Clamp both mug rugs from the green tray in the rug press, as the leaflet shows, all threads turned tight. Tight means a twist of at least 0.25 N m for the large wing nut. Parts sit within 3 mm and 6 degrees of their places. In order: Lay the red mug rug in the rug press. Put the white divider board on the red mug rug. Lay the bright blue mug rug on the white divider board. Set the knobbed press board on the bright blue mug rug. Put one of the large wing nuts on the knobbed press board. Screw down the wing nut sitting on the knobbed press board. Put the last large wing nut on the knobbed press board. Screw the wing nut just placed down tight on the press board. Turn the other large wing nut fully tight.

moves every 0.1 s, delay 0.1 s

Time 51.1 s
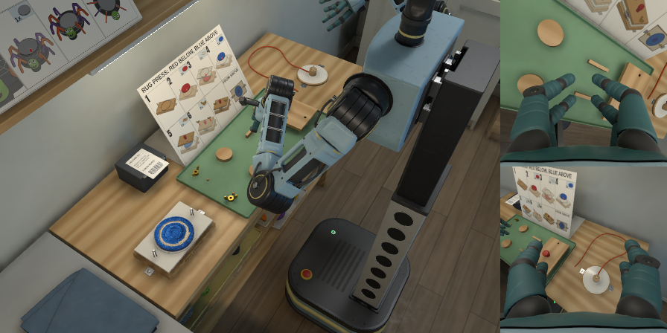C549 R568712602417556500504505600112t519434631i519566631m481566631r481434631e655727557 L512753514479591535522469593022t519519631i519480631m481481631r481520631e514724422

L543505560504522503500
L543505559504522502500
L540504555504521502500
L536503549503519502500
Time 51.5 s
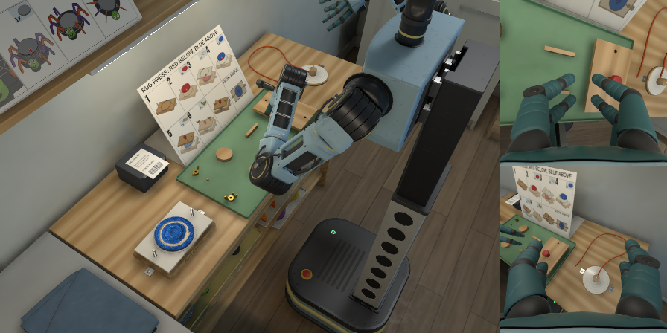C549 R568712602417556500504505600112t519434631i519566631m481566631r481434631e655727557 L526755533486590542544468584022t519519631i519480631m481481631r481520631e516726438

L528503538503515501500e500493533
L520502527503511501500e497492524
L511501515502506500500
hold
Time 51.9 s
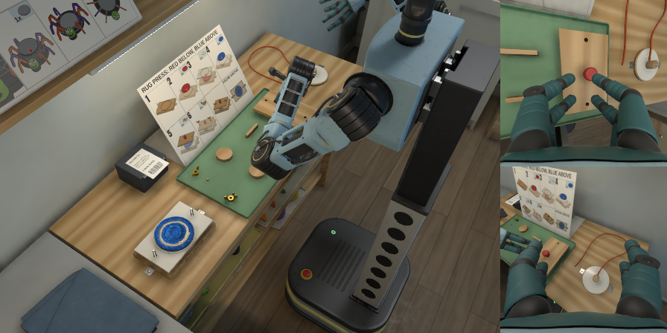C549 R568712602417556500504505600112t519434631i519566631m481566631r481434631e655727557 L534756544490588546556467576022t519519631i519480631m481481631r481520631e516724447

L501500501
hold
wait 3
L499500498
L499500497
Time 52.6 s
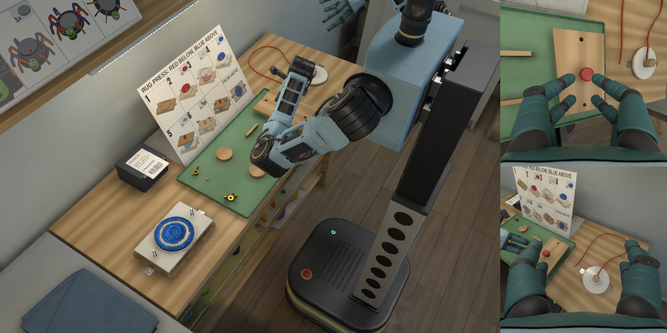C549 R568712602417556500504505600112t519434631i519566631m481566631r481434631e655727557 L534756544491588546556466575022t519519631i519480631m481481631r481520631e516724448

hold
hold
hold
hold
L500501501497500499500
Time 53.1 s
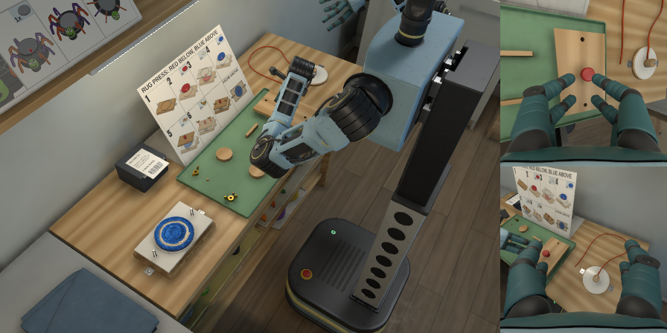C549 R568712602417556500504505600112t519434631i519566631m481566631r481434631e655727557 L534756544491588546556466575022t519519631i519480631m481481631r481520631e516724447

L500503504494500499500
L500507509488500497500
L500510514483500497500
L500512517478501496500
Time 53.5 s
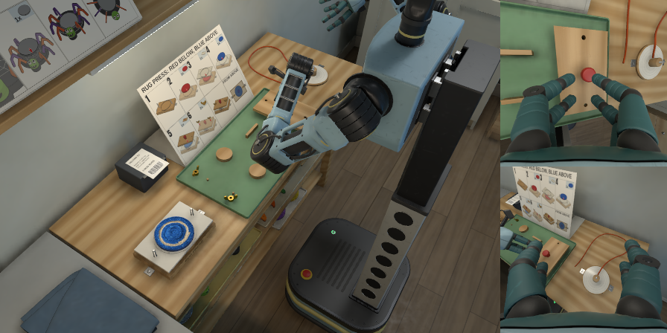C549 R568712602417556500504505600112t519434631i519566631m481566631r481434631e655727557 L533758546493593537556473579022t519519631i519480631m481481631r481520631e517723454

L501513518476501496500
L501513518476501495500
L501513517478500495500e516470551
L501513513482500496500e515473542
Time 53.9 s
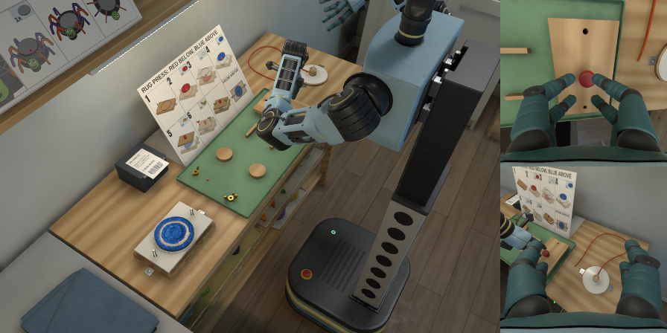C549 R568712602417556500504505600112t519434631i519566631m481566631r481434631e655727557 L534763552498599511556491583022t519519631i519480631m481481631r481520631e522716470

L500514508487500498500
L500516504
L500516501
L500514499
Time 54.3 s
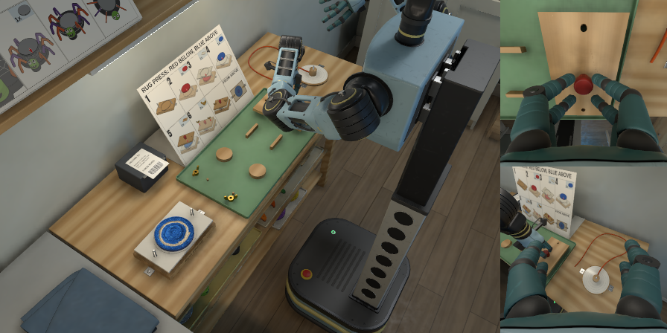C549 R568712602417556500504505600112t519434631i519566631m481566631r481434631e655727557 L534768554500600500556500583022t519519631i519480631m481481631r481520631e525711478

L500510498
L500506498
hold
hold
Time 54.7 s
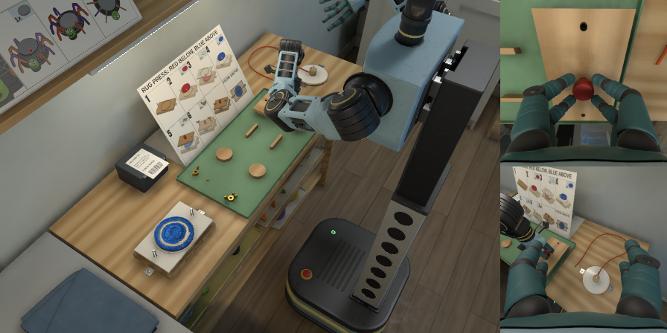C549 R568712602417556500504505600112t519434631i519566631m481566631r481434631e655727557 L534771554500600500556500583022t519519631i519480631m481481631r481520631e526712478

Lt500495500i500506500m500505500r500494500
hold
Lt500495500i500506500m500505500r500494500
Lt500495500i500506500m500505500r500494500
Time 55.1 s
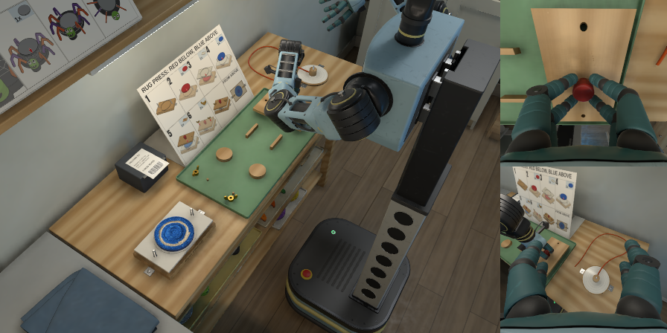C549 R568712602417556500504505600112t519434631i519566631m481566631r481434631e655727557 L534771554500600500556500583012t519514631i519486631m481485631r481514631e526712478

Lt500495500i500506500m500505500r500494500
Lt500495500i500506500m500501500r500499500
Lt500494499i500506499r500500499
Lt500494499i500507499
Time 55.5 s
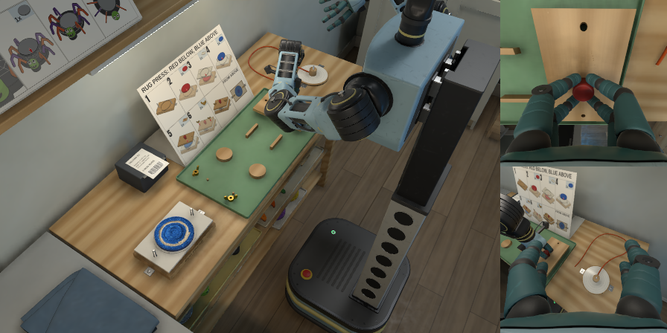C549 R568712602417556500504505600112t519434631i519566631m481566631r481434631e655727557 L534771554500600500556500583003t519509632i519489632m481486632r481513632e526712478

Lt500496498i500507497m500507497r500492497
Lt500492495i500515492m500517493r500482493
Lt500487493i500523487m500524488r500475488
Lt499489494i500520489m500521490r500478489
Lt499493497i500516492m500515493r500483492
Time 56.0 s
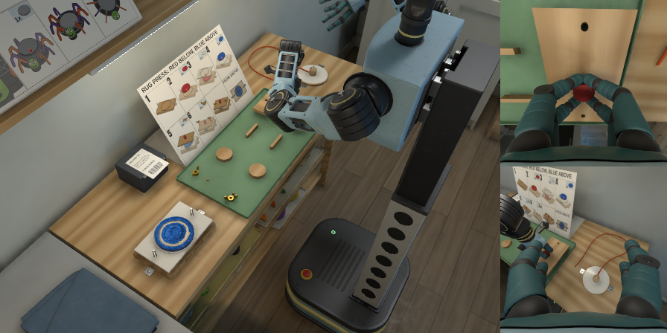C549 R568712602417556500504505600112t519434631i519566631m481566631r481434631e655727557 L534771554500600500556500583000t520505629i519493631m481491630r481510631e526712478

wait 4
L501499499
hold
hold
L501496499
L500492498
L497485494501498500500
L493479488503496501500
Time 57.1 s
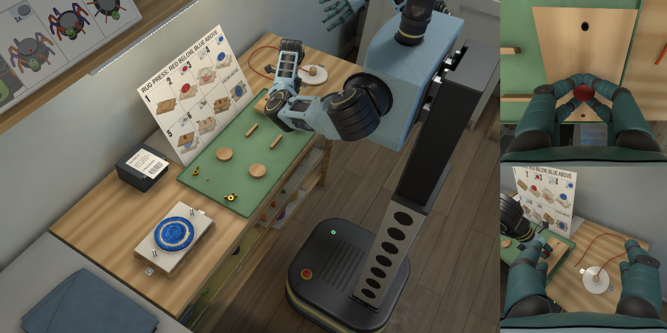C549 R568712602417556500504505600112t519434631i519566631m481566631r481434631e655727557 L534769554500600500555500583000t520505629i519493631m481492630r481510631e525711478

L486474477506492502500
L480470466509489503500t499492496i500517491m500515493r500482491
L473469454511485503500t499491495i500520489m500518491r500479489
L469468447513482504500t499489495i500522488m500520490r500477488e463508435
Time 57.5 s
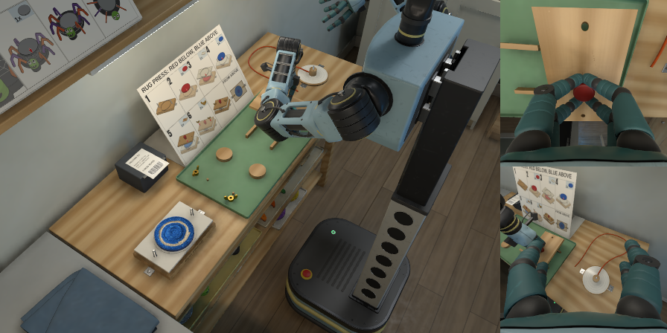C549 R568712602417556500504505600112t519434631i519566631m481566631r481434631e655727557 L528761546497600509546494588000t520505629i519493631m481492630r481510631e516715466

L466469442514480504500t499489494i500523487m500521489r500476487e465504430
L466470441514480504500m500520489
L465471440514480504500
L465472441513480504500
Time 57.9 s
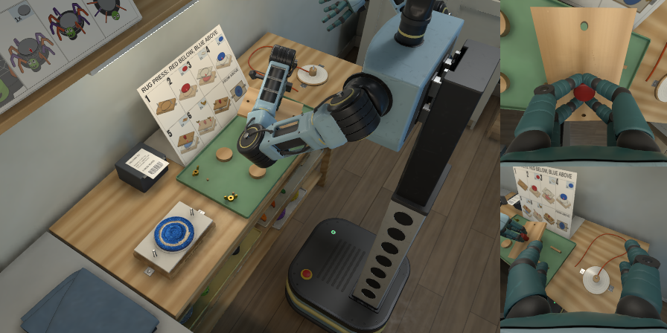C549 R568712602417556500504505600112t519434631i519566631m481566631r481434631e655727557 L517751529489597523527480594000t520504629i519493631m481493630r481509631e506716443

L464475440511480504500
L463480439508479504500
L462486438505479503500
L462492438502479502500
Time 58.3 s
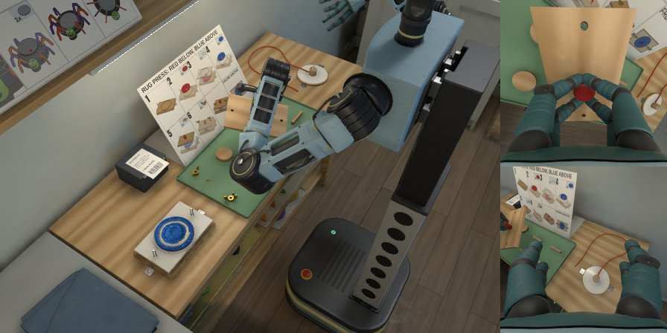C549 R568712602417556500504505600112t519434631i519566631m481566631r481434631e655727557 L506744510479593530507470595000t520504629i519493631m481493630r481509631e503713421

L461496437500479501500
L461498437499479501500
L460499437498478500500
L460499437498478500500
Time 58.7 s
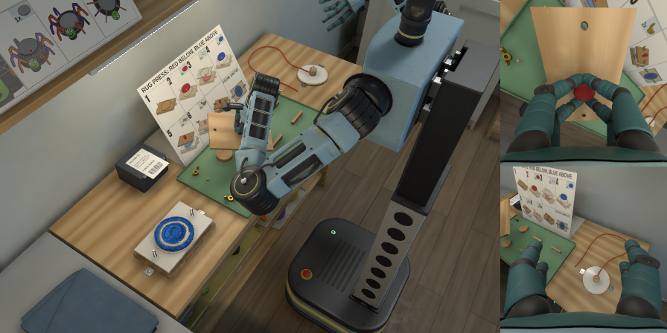C549 R568712602417556500504505600112t519434631i519566631m481566631r481434631e655727557 L493744491472593525486470594000t520504629i519493631m481493630r481509631e505704401

L461499437498478499500e515463452
L461500437498479498500
L462502438497479496500
L461504438497479494500
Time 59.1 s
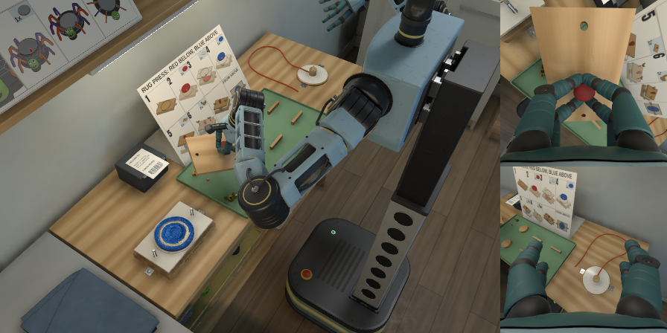C549 R567711602417556500504505600112t519434631i519566631m481566631r481434631e655727557 L480744471470594517463473589000t520504629i519493631m481493630r481509631e510691387

L461505439497479491500
L461506440497479488500
L461507440497479486500
L461508440497479486500
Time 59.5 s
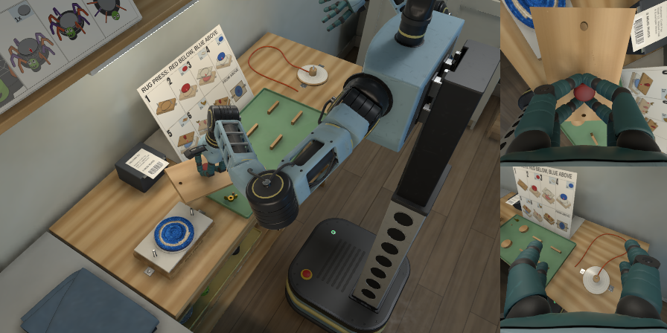C549 R567712602417556500504505600112t519434631i519566631m481566631r481434631e655727557 L468747452479597507441481579000t520504629i519493631m481493629r481509631e513679380

L461508440498479486500
L462509440497480487500
L465510444498482488500
L469512450498485490500
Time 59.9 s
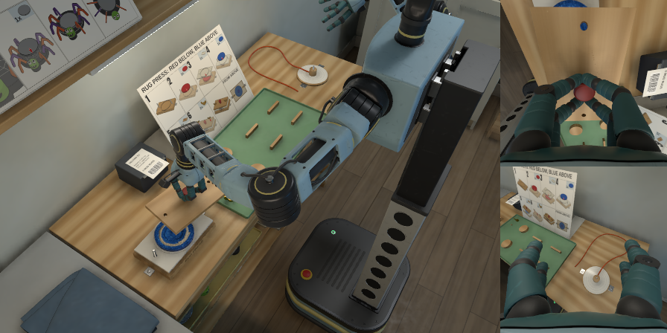C549 R567711602417556500504505600112t519434631i519566631m481566631r481434631e655727557 L456750433493600502423493564000t520504629i519493631m481493629r481509631e513678380

L476514460498489493500
L482514470498493496500
L489512480498496498500
L494509488
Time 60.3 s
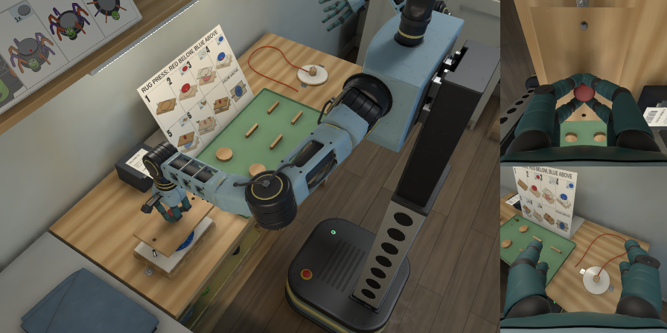C549 R567711602417556500504505600112t519434631i519566631m481566631r481434631e655727557 L449755422500600501417500556000t520504629i519493631m481493629r481509631e512683382

hold
hold
hold
hold
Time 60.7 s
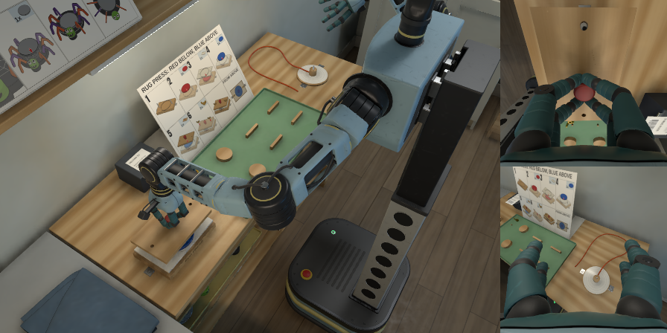C549 R567711602417556500504505600112t519434631i519566631m481566631r481434631e655727557 L448757421500600500417500555000t520504629i519493631m481493629r481509631e512684382

hold
hold
hold
L502498501
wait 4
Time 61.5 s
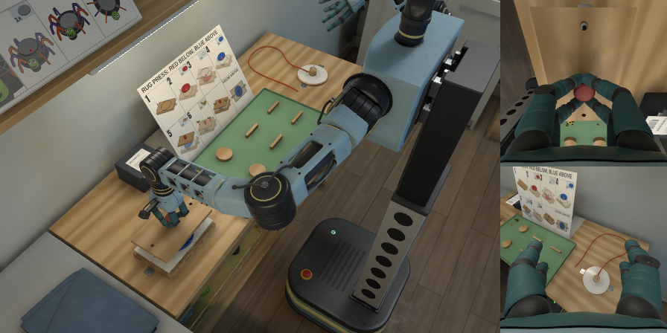C549 R567711602417556500504505600112t519434631i519566631m481566631r481434631e655727557 L448756421500600500417500555000t520504629i519493631m481493629r481509631e512684382

L501500500
L501502500
L501504500
L501506500500501500500
L501507500
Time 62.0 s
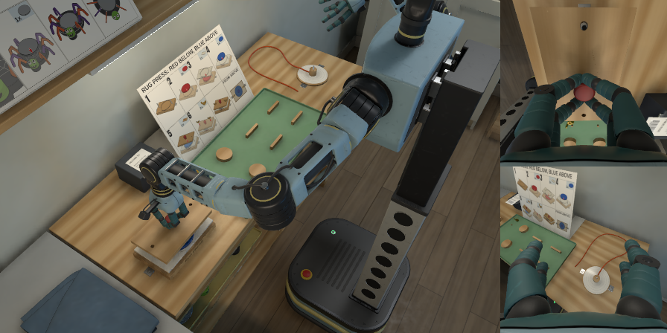C549 R567711602417556500504505600112t519434631i519566631m481566631r481434631e655727557 L448758421500600500417500556000t520504629i519493631m481493629r481509631e512685383

L501507500
L501505501
L501504500
hold
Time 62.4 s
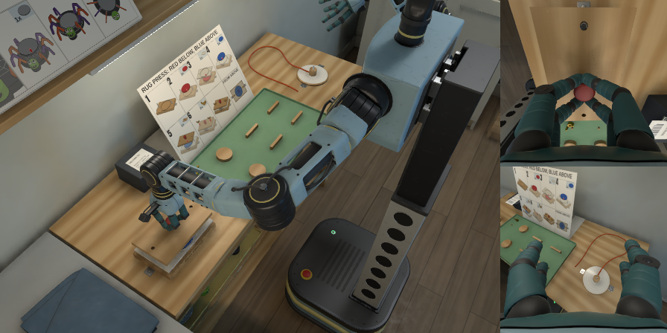C549 R567711602417556500504505600112t519434631i519566631m481566631r481434631e655727557 L448760421501600500417501556000t520504629i519493631m481493629r481509631e511686383

hold
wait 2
L501501500
L501503500
L501507500
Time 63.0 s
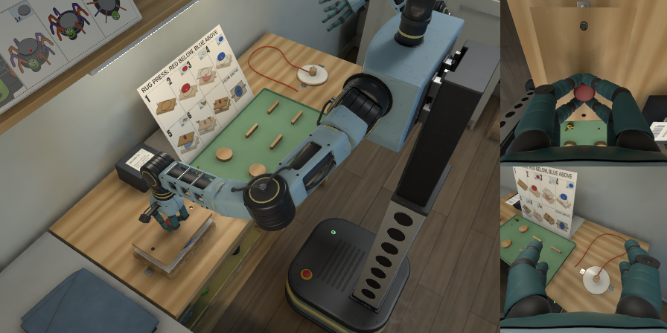C549 R567711602417556500504505600112t519434631i519566631m481566631r481434631e655727557 L448761421500600500417501556000t520504629i519493631m481493629r481509631e511687383

L502509500
L502509501
L502506501
L501503500
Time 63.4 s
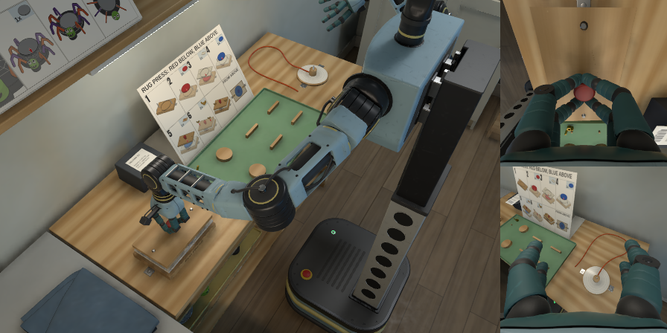C549 R567711602417556500504505600112t519434631i519566631m481566631r481434631e655727557 L448764421501600500417501556000t520504629i519493631m481493629r481509631e511688384

L501501500i500522487r500477488
Lt499495497i500515491m500512493r500485492
Lt499506501i500500498m500498499r500499498
Lt499514502i500489500m500489501r500509500
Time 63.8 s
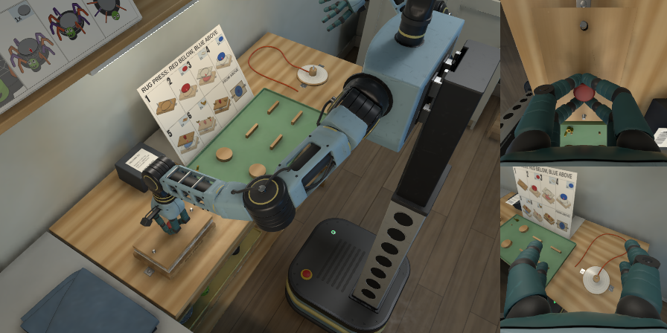C549 R567711602417556500504505600112t519434631i519566631m481566631r481434631e655727557 L448765421500600500417500556000t520505629i519493631m481493629r481509631e511688384

Lt499515503i500488501m500487502r500510501
Lt499513502i500488501m500488502r500510501
Lt499505501i500494500m500494501
Lt499501500i500498500m500499500r500502500
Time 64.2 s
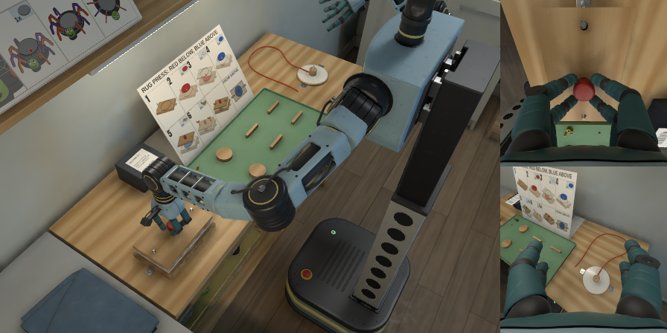C549 R567712602417556500504505600112t519434631i519566631m481566631r481434631e655727557 L448765421500600500417501556023t519520631i519481631m481481631r481519631e511689384

Lt500498500i500501500
Lr500499500
Lt500499500
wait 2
L501496499
L501492500
L502484503501500502500
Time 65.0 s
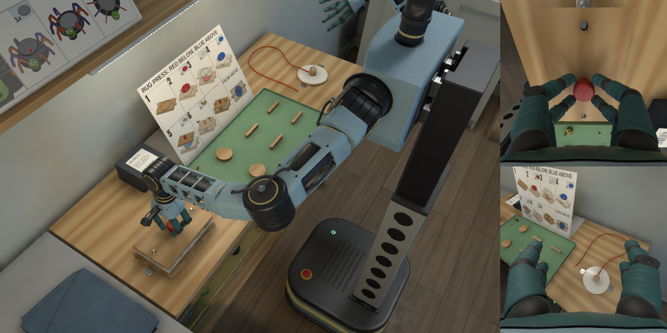C549 R567711602417556500504505600112t519434631i519566631m481566631r481434631e655727557 L448764421500600500417501556022t519519631i519481631m481480631r481519631e511688384

L504479508501499503500t500497500i500504500m500504500r500496500
L507475518502498507500t500495498i500507498m500506498r500494498
L510474528503497510500t500497500i500503500m500503500r500497500
L514476542504496515500t500495499i500507498m500507498r500493498
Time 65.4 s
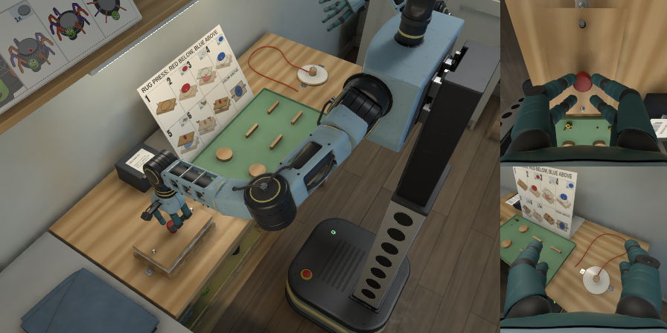C549 R567711602417556500504505600112t519434631i519566631m481566631r481434631e655727557 L448758424496600501417496555014t519516630i519485630m481484630r481516630e512683382

L518479552505495518500t500501501i500499501m500499501r500501501
L520484559506495520500m500499501r500501501
L521489562507495519500
L521498562508495517500
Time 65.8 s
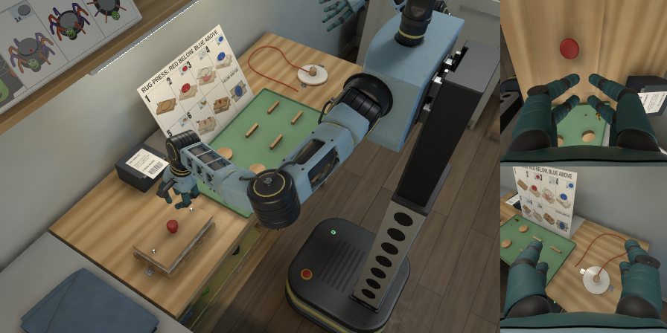C549 R567712602417556500504505600112t519434631i519566631m481566631r481434631e655727557 L453752440476597504416478550014t519516631i519486631m481485631r481515631e513680380

L519507561509495513500
L518517559509495509500
L517526557509495505500
L517531556509496503500
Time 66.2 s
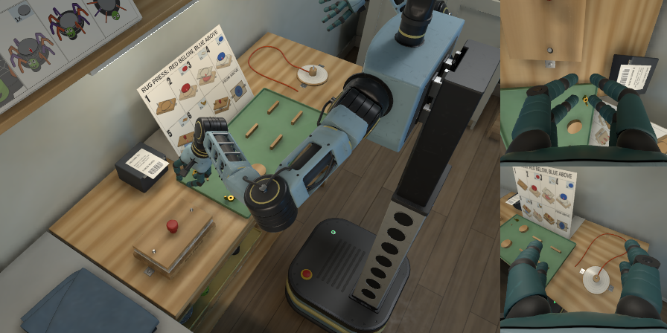C549 R567712602417556500504505600112t519434631i519566631m481566631r481434631e655727557 L458754459463592510418462543015t519516631i519485631m481485631r481515631e511694386

L517534554509496502500
L516533549508497501500
L514529543507498501500
L511523533506498500500
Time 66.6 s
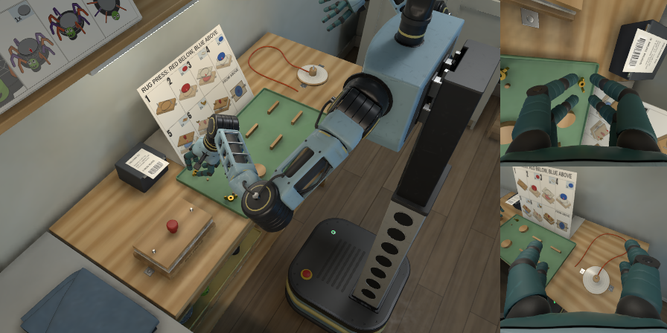C549 R567712602417556500504505600112t519434631i519566631m481566631r481434631e655727557 L463765476461590517417457536015t519516631i519485631m481485631r481515631e511708396

L508516523
L505509513
hold
hold
